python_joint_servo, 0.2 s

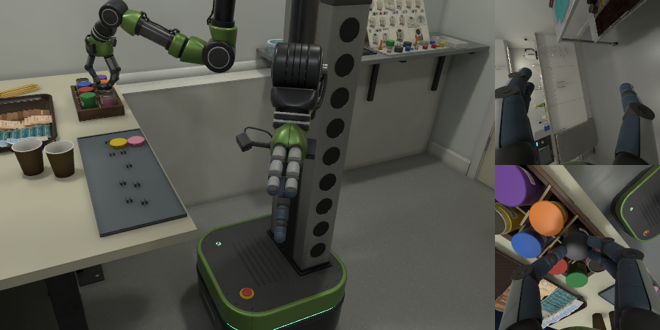R joints 25 -2 118 -9 -77 -167, 453 -413 846, 0 0 -100, -77 63 0, 30, tips 0 -24 144, 12 23 146, -12 23 146. L joints 58 -9 134 0 -102 0, 322 599 952, 48 75 -46, -25 -38 -89, 126, tips 0 75 145, 12 -74 147, -12 -74 147. Torso joints 588. Base. Camera 573 1020 1306, -36 -79 -50, -91 41 3
right.servo_j([0.436, -0.031, 2.054, -0.163, -1.344, -2.909])
right.gripper.move(0.030)
right.move_thumb(0.000, -0.024, 0.144)
right.move_index(0.012, 0.023, 0.146)
right.move_middle(-0.012, 0.023, 0.146)
left.servo_j([1.004, -0.157, 2.332, 0.003, -1.774, -0.005])
left.gripper.move(0.126)
left.move_thumb(0.000, 0.075, 0.145)
left.move_index(0.012, -0.074, 0.147)
left.move_middle(-0.012, -0.074, 0.147)
torso.move(0.588)
base.move(0.000, 0.000, 0.000)

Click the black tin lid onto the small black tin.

right.servo_j([0.435, -0.033, 2.058, -0.165, -1.345, -2.911])
right.gripper.move(0.015)
right.move_thumb(0.000, -0.001, 0.135)
right.move_index(0.012, 0.004, 0.139)
right.move_middle(-0.012, 0.002, 0.139)
left.servo_j([1.003, -0.156, 2.333, 0.002, -1.775, -0.004])
